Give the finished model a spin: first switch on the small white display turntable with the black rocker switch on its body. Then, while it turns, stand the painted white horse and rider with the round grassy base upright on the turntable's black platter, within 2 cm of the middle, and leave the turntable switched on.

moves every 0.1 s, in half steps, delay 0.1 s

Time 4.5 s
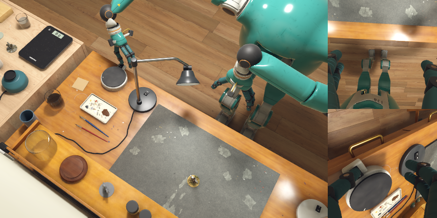C562 R463789462530581450562444445074t500454646i512546647m488546647e505711526 L568737390500600499416500554126t500575645i512426647m488426647e634696360

R500502500t500497500i500499500m500499500 L500500500
R498488495497502501500t500508500i500490500m500490500 L513500500e514492499
R495468484493504501500t500510500i500488500m500488500 L531500501e532480490
R486456463482512504500i500488500m500488500e505492507 L556500501e549480481
R472456446471522507500t500510500i500495500m500495500e506506514 L576500502e561490471
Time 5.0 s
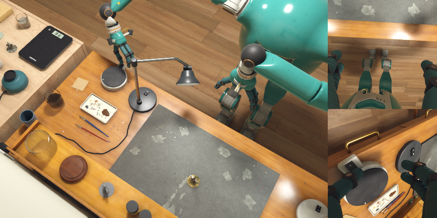C562 R462784460528580446561442446059t500461646i512537647m488537647e505710527 L572737390500600499416500554126t500575645i512426647m488426647e637694359

R463464433465528511500t500505500i500495500m500495500 L589500502e573496469
R456472422462532512500t500502500i500499500m500499500 L597500504
R451478417462536512500t500509498i500491499m500491499 L597498504
R446478414464538512500t500503499i500498499m500498499 L593498504
R442482413466540513500t500501500i500499500 L584500504
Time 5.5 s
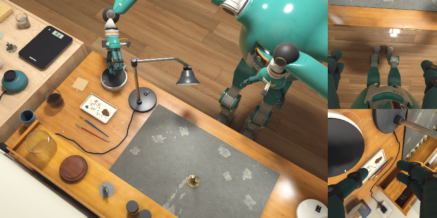C562 R450776439502559419552430450042t500470645i512530647m488530647e505714529 L597736391499600499416500554126t500575645i512426647m488426647e657692352

R441482407466542513500 L571500504
R442480405470540514500i500501500m500501500 L554500501
R443476404476538512500 L540500501
R448474411481534510500 L525500500
R456470420486526509500
